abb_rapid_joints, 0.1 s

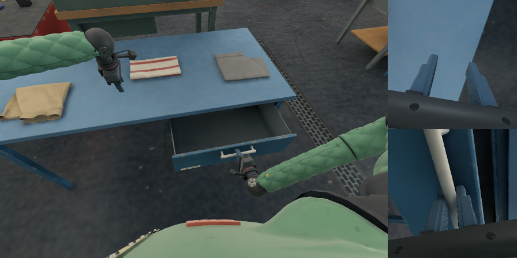R joints 50 59 -123 119 -48 -79 37, 496 -318 694, 94 0 -35, 35 0 94, 13. L joints 86 45 -96 111 71 -77 -22, 762 161 999, 22 0 -98, -98 2 -22, 41. Torso joints 766. Base. Head -12 55. Camera 133 -16 1514, 55 -12 -82, -21 -98 0
T_ROB_R: MoveAbsJ [49.7,59.0,-123.4,118.6,-48.5,-79.1,36.9], vmax, fine, tool0;
T_ROB_R: g_MoveTo 12.9;
T_ROB_L: MoveAbsJ [85.6,45.1,-96.5,110.9,71.4,-77.3,-22.3], vmax, fine, tool0;
T_ROB_L: g_MoveTo 40.9;
Set_torso [766.4];
Set_base [0.0,0.0,0.0];
Set_head [-12.0,55.0];

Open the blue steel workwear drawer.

T_ROB_R: MoveAbsJ [48.1,59.6,-123.7,119.4,-50.2,-80.4,36.8], vmax, fine, tool0;
T_ROB_R: g_MoveTo 0.0;
Set_base [0.1,0.0,0.0];
